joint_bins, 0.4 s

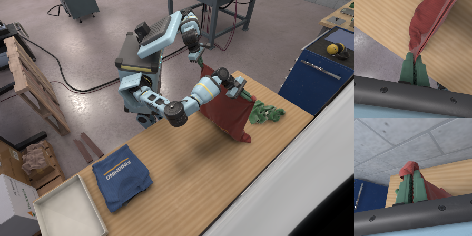R joints 118 48 -94 98 -131 76 -80, 624 -318 489, 82 -26 -50, -50 -75 -43, 4. L joints 132 6 -86 96 102 -97 60, 374 -38 492, 39 5 -92, -45 -86 -24, 3. Torso joints 515. Base. Camera 292 -1005 1207, -6 60 -80, 100 6 -3

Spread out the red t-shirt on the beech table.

121 151 126 153 125 126 133 0 123 112 125 136 128 132 150 0 128 128 128 128
